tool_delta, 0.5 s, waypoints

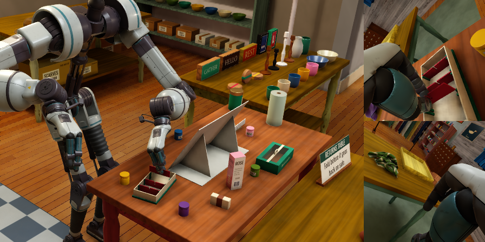R -301 785 1241, 9 94 -33, 49 -33 -81, 30, tips 21 23 153, 22 93 155, 8 54 93. L -19 969 1527, 28 94 -19, 24 13 96, 0, tips 21 -51 152, 25 -68 155, 9 -56 78. Base. Camera 1039, 3 44 90, 100 -6 0

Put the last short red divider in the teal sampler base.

R500500500500500500501t500499500i500500500m500500500 L497501504506511497501t503489496i502512495m500500500 B500500500
